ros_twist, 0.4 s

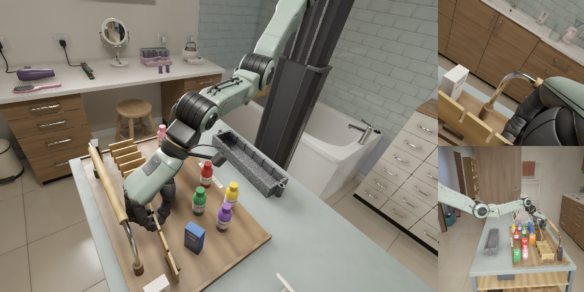R 844 272 77, 1 12 -99, 100 -7 0, 0, tips 20 46 148, 27 66 150, 5 64 149, -16 62 145. Base. Camera 966 550 527, -57 -55 -61, -75 65 12

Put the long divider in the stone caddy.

twist: {linear: {x: 0.000, y: 0.001, z: 0.005}, angular: {x: 0.00, y: 0.00, z: 0.00}}
gripper: {position: 0.000}
thumb: {thumb_x: 0.000, thumb_y: 0.000, thumb_z: 0.000}
index: {index_x: -0.001, index_y: -0.004, index_z: 0.001}
middle: {middle_x: 0.000, middle_y: 0.000, middle_z: 0.000}
ring: {ring_x: 0.000, ring_y: 0.000, ring_z: 0.000}
cmd_vel: {linear: {x: 0.000, y: 0.000}, angular: {z: 0.000}}
